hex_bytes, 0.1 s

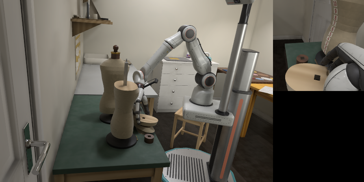R 85 542 1099, 32 90 -31, -48 -13 -87, 74, tips 22 1 177, 21 130 178, 9 63 90, -14 59 81, -31 59 73. Base. Camera 608, 3 32 95, 100 -8 0

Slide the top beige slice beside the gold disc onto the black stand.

8888236F67DA7F78508F5800800800800800800800800800800800800800800800800800800
